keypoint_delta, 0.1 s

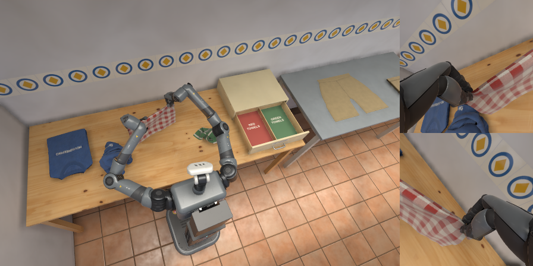R -112 1288 952, 1 100 -1, -62 1 78, 0, tips 16 35 123, 24 48 124, 6 49 125, -13 48 121. L -354 1285 765, 0 100 2, 62 2 -78, 0, tips 16 -34 124, 24 -48 124, 6 -49 125, -13 -48 121. Base. Camera 2379, 7 87 49, 100 -8 0

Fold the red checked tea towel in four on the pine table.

R504508497499501501499500501t505535483i498479489m500489494r500500500 L504508497502501495497501502t506462481i498521489m500512493r499500500 B500500500
